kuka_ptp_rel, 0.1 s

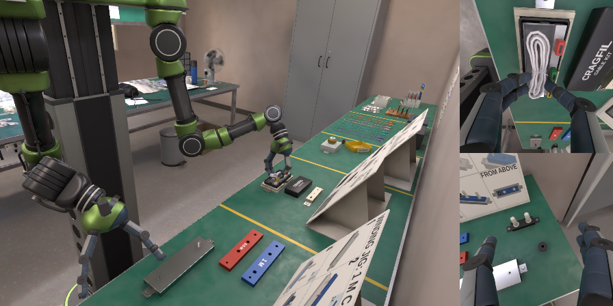R joints 16 -23 140 43 -73 75, 469 -253 151, 74 -20 -65, -26 -97 0, 126, tips 0 -75 146, 12 74 147, -12 74 147. L joints 48 5 109 38 -92 143, 423 463 50, 1 -23 -97, 100 -4 2, 21, tips 0 21 145, 12 -16 146, -12 -19 146. Torso joints 591. Base. Camera 853 -443 596, -54 73 -43, 79 61 5

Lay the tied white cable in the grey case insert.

L: PTP_REL {A1 -0.03, A2 0.02, A3 -0.26, A4 -0.01, A5 0.20, A6 -0.13}
L: GRIP(6.1)
L: SET_thumb({thumb_x 0.0, thumb_y -1.2, thumb_z -0.5})
